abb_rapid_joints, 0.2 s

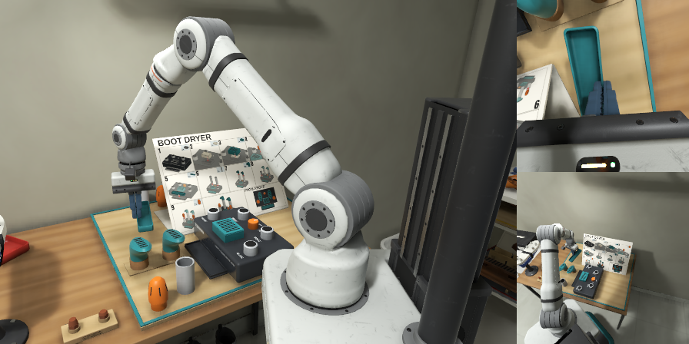R joints 40 45 91 2 47 31, 509 -375 93, -1 5 -100, 95 30 0, 2. Torso joints 528. Base. Camera 228 565 574, -6 -94 -35, -100 5 3
MoveAbsJ [40.5,44.8,91.0,2.1,46.6,30.6], vmax, fine, tool0;
g_MoveTo 1.9;
Set_torso [528.1];
Set_base [0.0,0.0,0.0];

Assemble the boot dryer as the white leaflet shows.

MoveAbsJ [40.8,37.9,95.2,1.8,49.7,23.9], vmax, fine, tool0;
g_MoveTo 0.0;
